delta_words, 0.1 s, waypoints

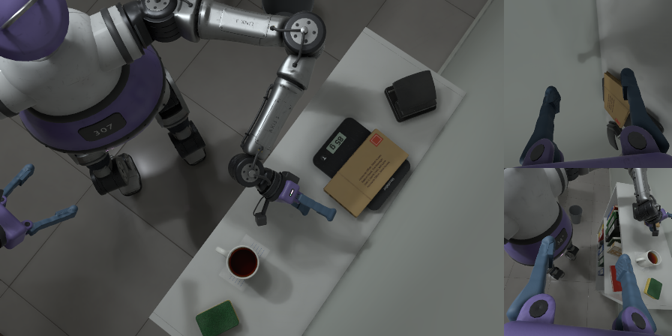R -388 873 128, 48 62 62, 74 9 -67, 100. L 153 1106 115, 81 44 -40, -39 90 20, 100. Camera 1232, 0 98 20, 100 0 0

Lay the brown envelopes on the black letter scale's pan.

done
